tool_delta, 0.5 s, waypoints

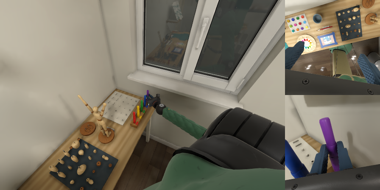R 54 762 786, -46 14 88, 88 -1 47, 20. L -549 101 138, 0 100 0, 80 0 60, 110. Base. Head -37 43. Camera 1652, 0 69 72, 100 0 0

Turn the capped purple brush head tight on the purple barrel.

R500499500492500501515 L500500500 B500500500
